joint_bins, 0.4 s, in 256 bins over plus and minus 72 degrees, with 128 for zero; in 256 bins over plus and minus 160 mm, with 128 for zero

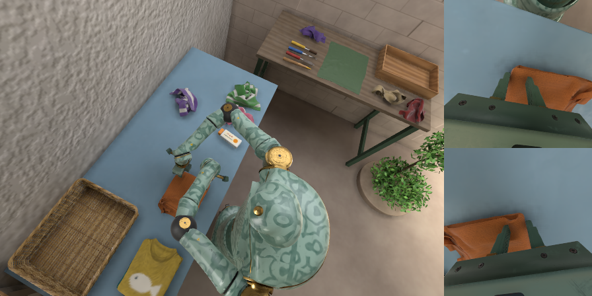R joints 92 43 -103 104 -123 81 49, 480 -189 33, 1 8 -100, -17 -98 -8, 35. L joints 93 -23 -109 76 115 -93 118, 339 -163 36, 2 8 -100, 17 98 9, 34. Torso joints 274. Base. Camera 303 151 1148, 1 -44 -90, -96 -26 12

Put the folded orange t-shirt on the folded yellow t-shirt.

125 127 128 126 127 126 128 80 121 129 130 126 123 124 129 79 128 128 128 128
